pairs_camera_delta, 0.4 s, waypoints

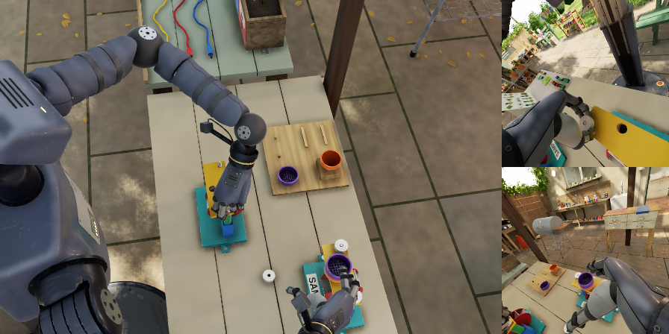R 137 234 1148, -27 -29 92, 94 -27 19, 96, tips 15 -12 123, 21 106 124, 4 106 125, -13 107 122, -28 104 102. L -61 93 1378, -2 51 86, 40 -78 48, 21, tips 16 -28 124, 24 -62 125, 6 -66 125, -10 -41 57, -21 -41 52. Base. Camera 1403, 2 -52 -86

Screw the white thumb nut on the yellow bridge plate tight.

R: position x=+1 y=+1 z=+0 rotation rx=+0.1 ry=+0.0 rz=+0.0 | L: position x=+1 y=+1 z=-2 rotation rx=-1.2 ry=+26.7 rz=+44.1 grip=-15 thumb thumb_x=-2 thumb_y=-18 thumb_z=-6 index index_x=-1 index_y=+8 index_z=-2 middle middle_x=+0 middle_y=+8 middle_z=-3 ring ring_x=-1 ring_y=-1 ring_z=-1 little little_x=+0 little_y=-1 little_z=-1 | base forward=+0 left=+0 turn_left=+0.0
